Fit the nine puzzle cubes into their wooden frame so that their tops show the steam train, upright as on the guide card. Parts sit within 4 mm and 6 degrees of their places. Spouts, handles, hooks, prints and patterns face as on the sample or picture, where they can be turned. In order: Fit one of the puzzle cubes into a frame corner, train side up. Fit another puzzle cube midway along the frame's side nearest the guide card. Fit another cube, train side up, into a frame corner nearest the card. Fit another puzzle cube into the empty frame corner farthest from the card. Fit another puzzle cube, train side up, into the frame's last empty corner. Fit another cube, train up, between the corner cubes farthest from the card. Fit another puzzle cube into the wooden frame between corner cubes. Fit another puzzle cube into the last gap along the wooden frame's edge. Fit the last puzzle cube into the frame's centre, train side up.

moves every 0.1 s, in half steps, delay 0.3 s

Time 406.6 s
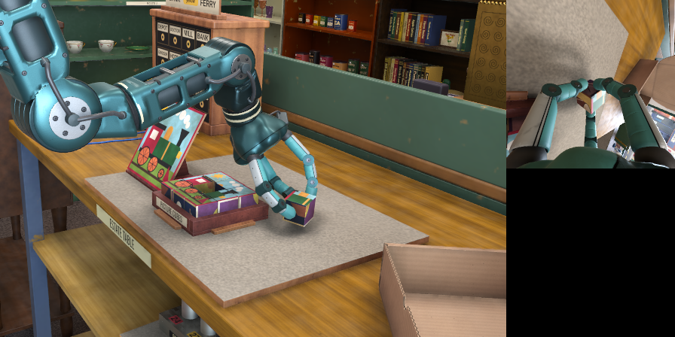C519 R523587473562573472530444423032t500486653i512507653m461522653e442546435

hold
hold
hold
hold
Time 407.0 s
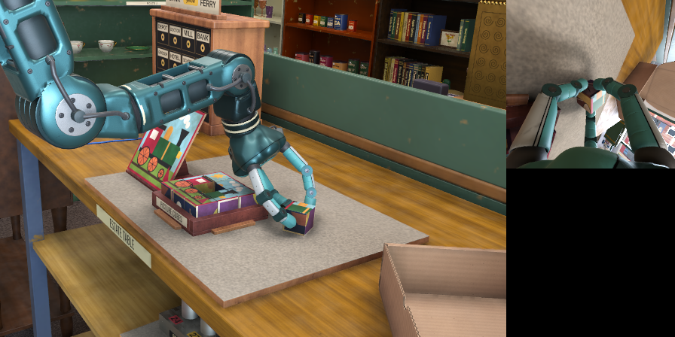C519 R523592473562572469533440428032t500486653i512507653m461522653e442545436

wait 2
Rt500500499i501501499m493504500
Ri503502500
Rm493504501
Ri501501500m494503500
Ri499499499m498501499
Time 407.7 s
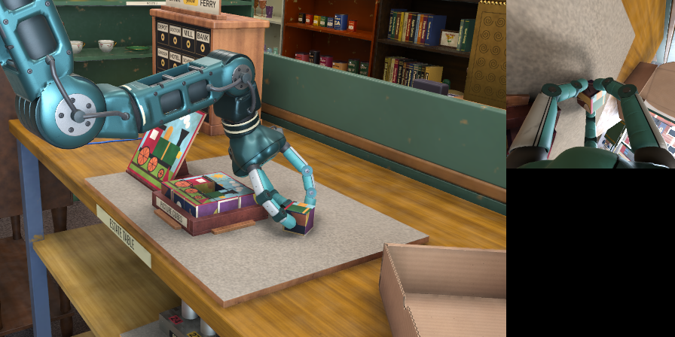C519 R523592473562572469533440427033t500486652i512507653m459524653e442545436

hold
Ri498499500
hold
hold
R500486503
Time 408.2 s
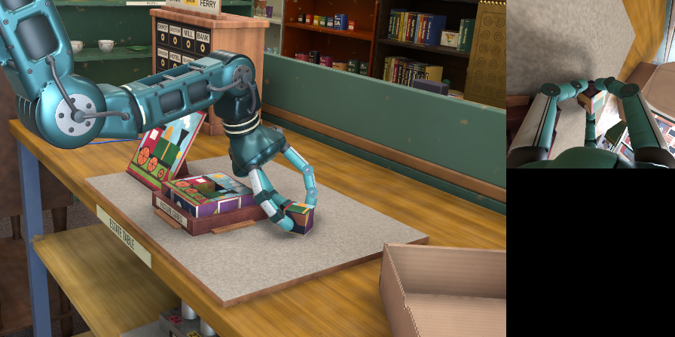C519 R523592473562572469533440427038t500486652i513507652m453527652e442545436

R502470504
R503460503505500509500
R503460500512500523500
R505466497519500539500
R508476496525500552500
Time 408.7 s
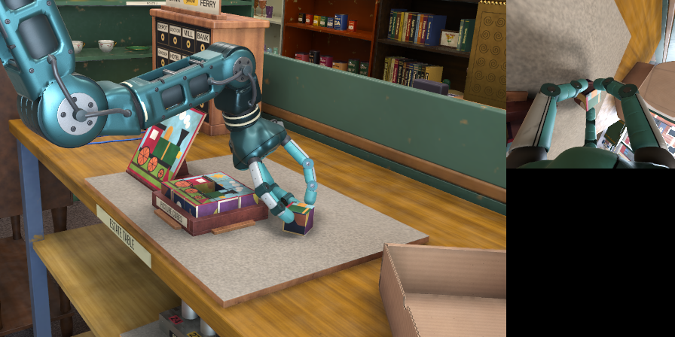C519 R523588474562572469534440427038t500486652i512507653m453527652e443545437

R511480493528500557500
R512484492529500558500
R513486490525500552500
R512492492519500542500
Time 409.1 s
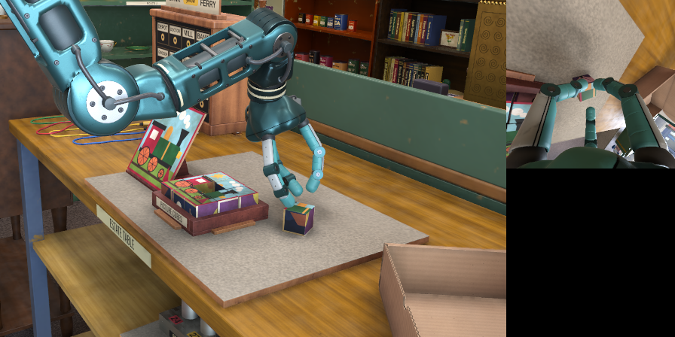C519 R523582474537591482548464420038t500486652i512507653m453527652e453541438

R507502495514500527500
R501510498507500514500
R500510500
hold
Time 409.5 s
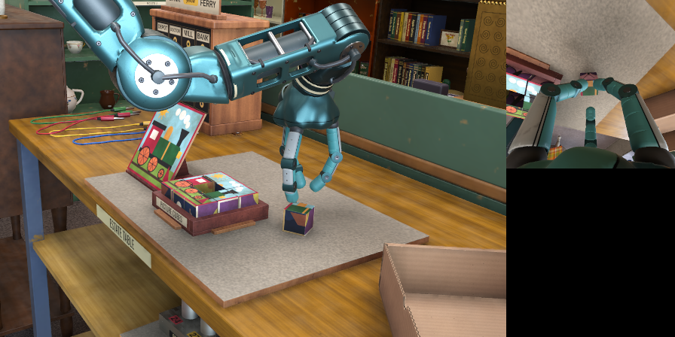C519 R525580472504600498555496417038t500486652i512507653m453527652e470532437

hold
hold
hold
hold
hold
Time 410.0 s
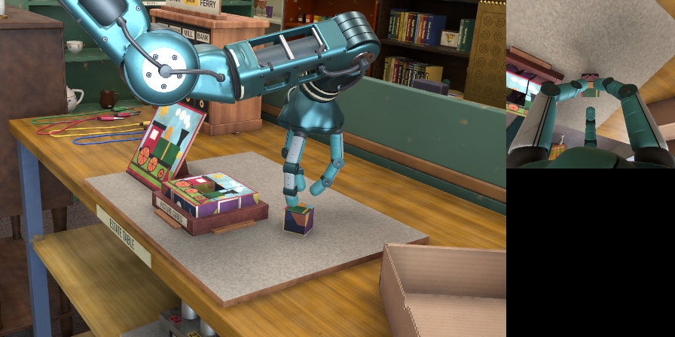C519 R525581472500600500555500417038t500486652i512507653m453527652e473530436

R497508500500498500500
R497516500
R497522500500498500500
R500524500
R500524500
R500518500
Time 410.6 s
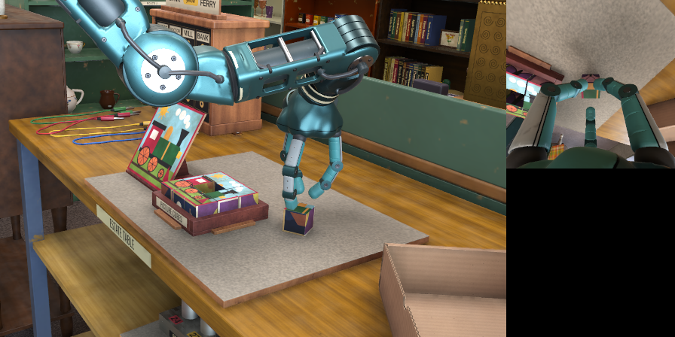C519 R525583472500600500556500417038t500486652i512507653m453527652e472530436

R500510500
hold
hold
hold
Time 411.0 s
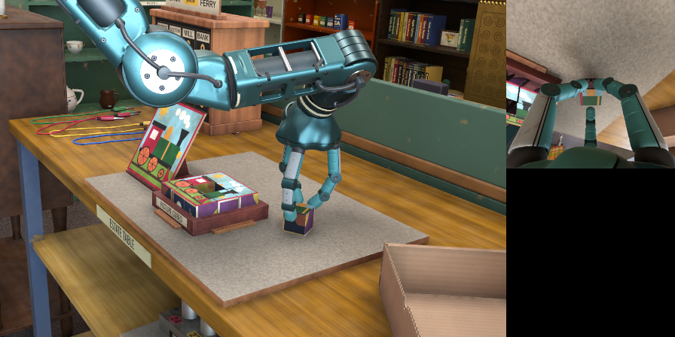C519 R525588472500600500556500417038t500486652i512507653m453527652e472531436

Rm506496500
hold
hold
Rm505497501
Rm505497501
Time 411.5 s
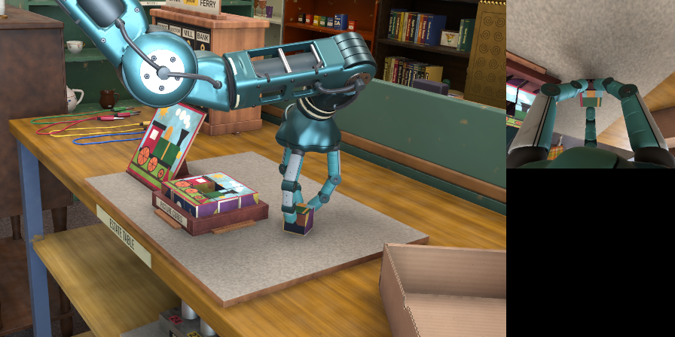C519 R525588472500600500556500417036t500486652i512507653m456526652e472531436

Rm505497500
Rt500500501m507496499
Ri500500499
Rt500501501
Rt500502501
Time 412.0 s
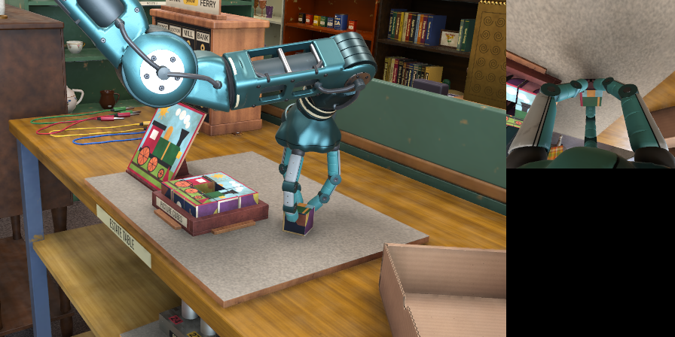C519 R525588472500600500556500417032t500486652i512507653m461523653e472531436

Rt500502500
Rt500502499i499499499
R500498500t500501498i498499500
R500486500
R499470502
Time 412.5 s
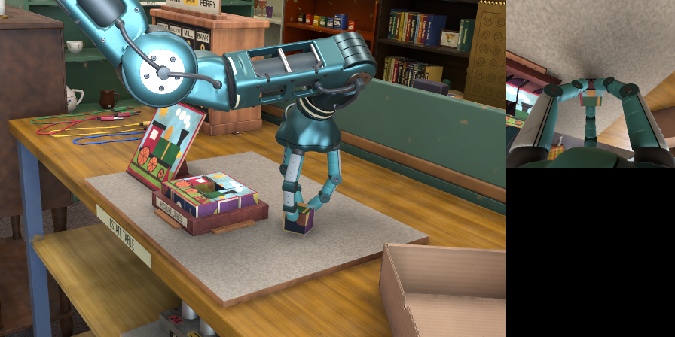C519 R525588472500600500556500417032t500486654i513507652m461522653e472531436

R488452505500506500500
R470442511500514500500
R444448521500524500500
R422460528501534498500
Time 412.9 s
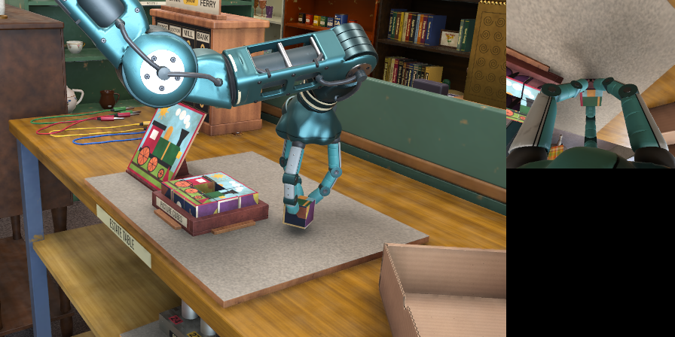C519 R524584472500600500556500417032t500486652i512507653m461522653e472531436

R412470531501540498500
R412474531502540501500
R413476532502538501500
R418484530502534501500
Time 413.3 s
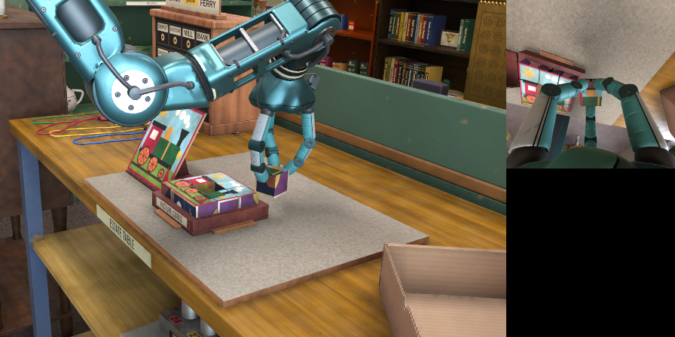C519 R512574477502600500539500408032t500486652i512507653m461522653e463537436

R438504521500526500500
R463522513500516500500
R485528506
R496526502
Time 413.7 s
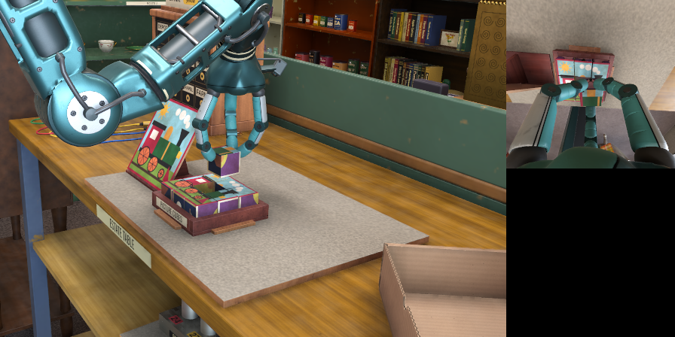C519 R494570484502600501513501401032t500486652i512507653m461522653e448544435

R500516500
R500506500
hold
hold
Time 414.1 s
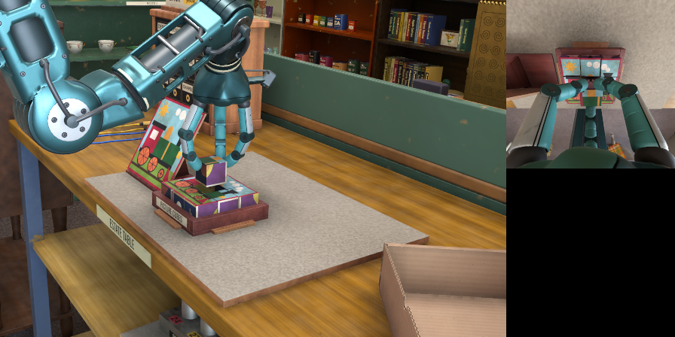C519 R491575485502600500509500400032t500486652i512507653m461522653e442546433

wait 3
R506500499501502511500
R508500499502502523500
R511502499503500528500
R508504499502500525500
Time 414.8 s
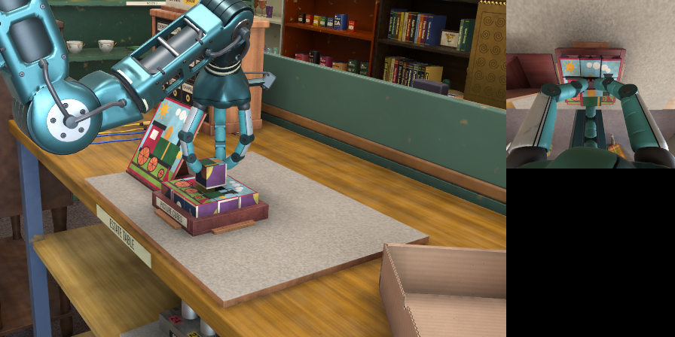C519 R491576485502600501509500400032t500486652i512507653m461522653e442546433

R504506498503500515500
R500508500
R500506500
hold
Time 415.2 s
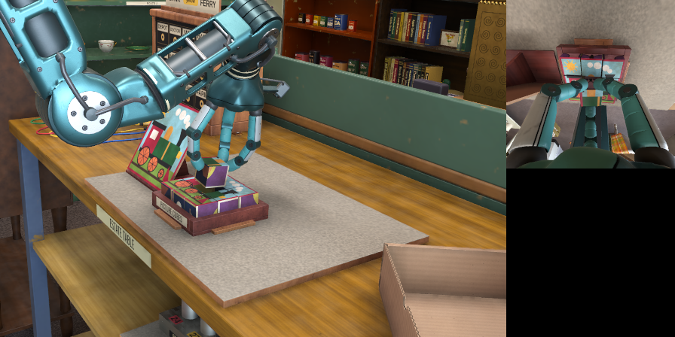C519 R492576485484599502508503400032t500486652i512507653m461522653e449543435

R504500498
R508500496
R507500498
R501500498498500499500
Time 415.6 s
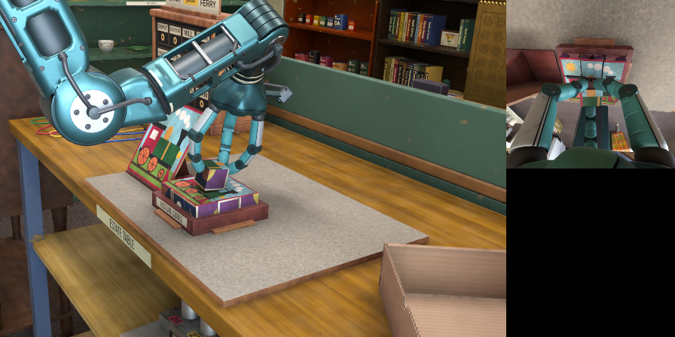C519 R492577485482598503508505400032t500486652i512507653m461522653e450543435

R494500501499500489500
R490502502497500479500
R487504503495500475500
R489504504495500475500
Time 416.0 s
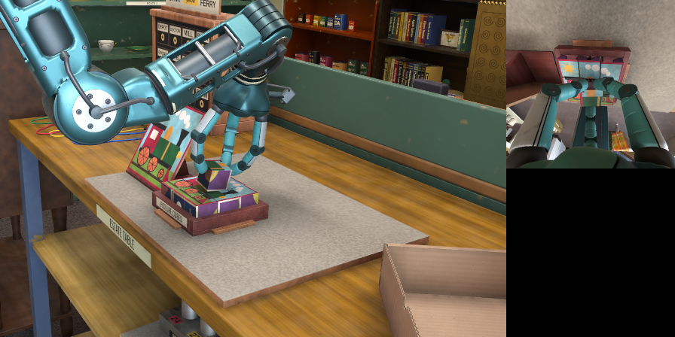C519 R493577484482598503508504400032t500486652i512507653m461522653e450543435

R493506502496500483500
R497506500
R498510499
R497516500
